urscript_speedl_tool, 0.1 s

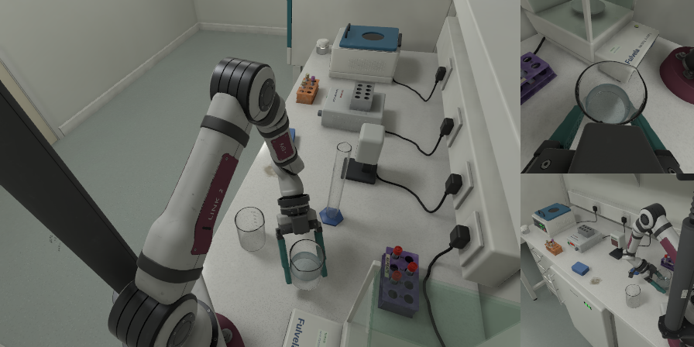R 59 611 277, 12 71 -70, -98 0 -17, 68. Camera 658, -5 72 69, 100 7 0

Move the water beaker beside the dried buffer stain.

speedl(in_tool([-0.015, -0.014, -0.044, 0.12, 0.00, -0.12]), a=5)
rq_move(71)
